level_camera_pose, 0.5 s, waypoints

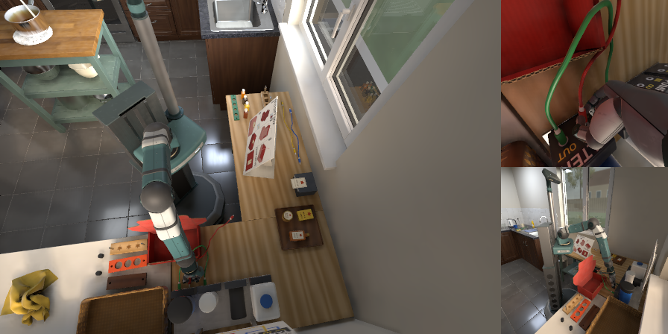R -214 1233 -17, -43 67 -61, 76 63 16, 3, tips 20 33 107, 18 57 108, 6 45 63. Base. Camera 2037, 6 89 44, 100 -6 0
R446808246457567439576563516003t500500500i500500500m500500500 B500500500

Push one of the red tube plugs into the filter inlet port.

R447809245457567439576563516000t499513493i502489494
